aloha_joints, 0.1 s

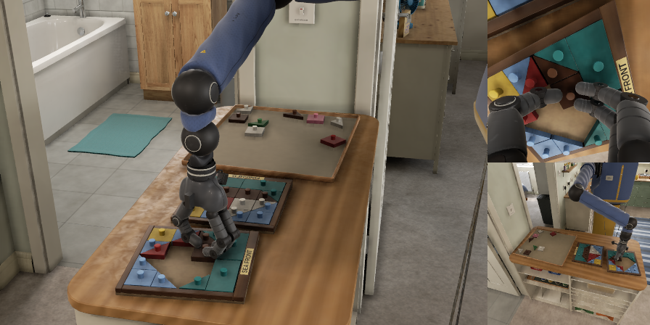R joints 85 10 -110 88 -70 -4 15, 725 70 21, 1 0 -100, -89 46 -1, 19, tips 0 -22 158, 15 20 160, -15 20 160. Torso joints 839. Base. Camera 439 1244 777, 15 -90 -42, -99 -16 -2
[1.487, 0.182, -1.914, 1.542, -1.221, -0.078, 0.269, 0.13, 0.000, -0.022, 0.158, 0.015, 0.020, 0.160, -0.015, 0.020, 0.160, 0.839, 0.000, 0.000, 0.000]

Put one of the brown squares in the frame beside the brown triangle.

[1.501, 0.188, -1.903, 1.559, -1.234, -0.071, 0.279, 0.17, 0.000, -0.024, 0.158, 0.015, 0.023, 0.160, -0.015, 0.023, 0.160, 0.839, 0.000, 0.000, 0.000]
